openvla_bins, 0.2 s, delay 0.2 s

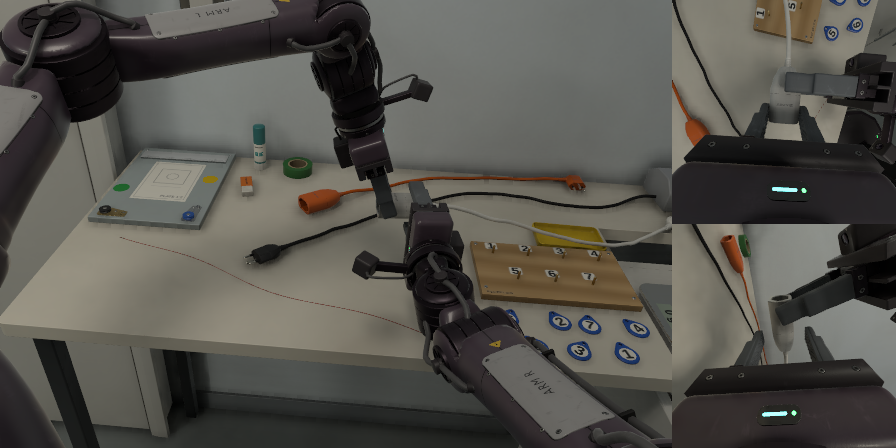R 113 -22 797, -5 -55 83, 4 -84 -55, 59. L 73 -35 797, 31 78 54, 4 56 -83, 41. Camera 549, 4 -83 -55

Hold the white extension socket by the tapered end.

128 128 128 128 128 128 136 128 128 128 128 128 128 73
